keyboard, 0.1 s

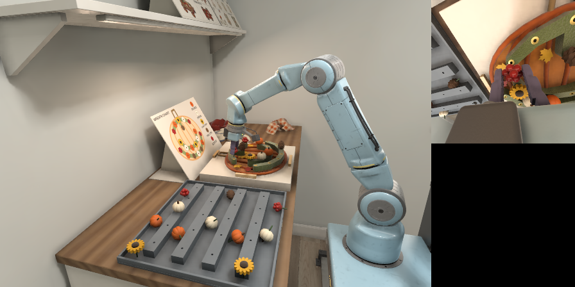R 54 397 1009, -13 99 5, 41 0 91, 29. Base. Camera 1363, -1 34 94, 100 4 0

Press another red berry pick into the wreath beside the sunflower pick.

> x29
